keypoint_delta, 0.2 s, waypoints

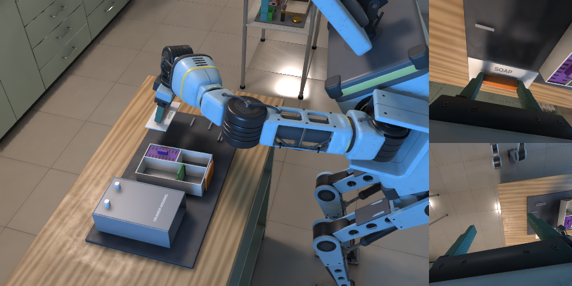R 147 645 1239, 0 100 0, -20 0 -98, 110. L -167 889 1056, -29 95 8, -27 -1 -96, 69. Base. Camera 981, -1 70 72, 100 1 0

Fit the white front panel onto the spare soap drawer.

R500500500 L500457500503500509497500491 B500500500
